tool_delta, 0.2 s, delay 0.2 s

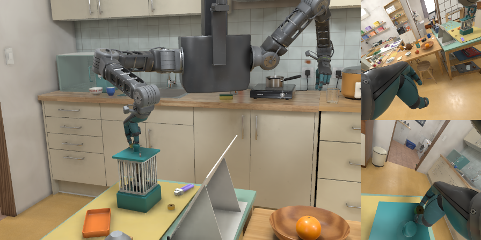R -192 413 1361, 1 100 1, -56 0 83, 11, tips 15 29 124, 15 65 125, 7 43 69, -10 40 61. L 703 313 1930, -17 98 1, 6 0 100, 23, tips 15 -20 124, 15 -73 125, 7 -43 74, -10 -40 66. Base. Camera 644, -1 23 97, 100 3 0

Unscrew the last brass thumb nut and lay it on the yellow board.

R502500499500500400489t500506498i501492498m500500496r500501497 L500500500500500500501t500500500i500500499m500500500r499500500 B500500500
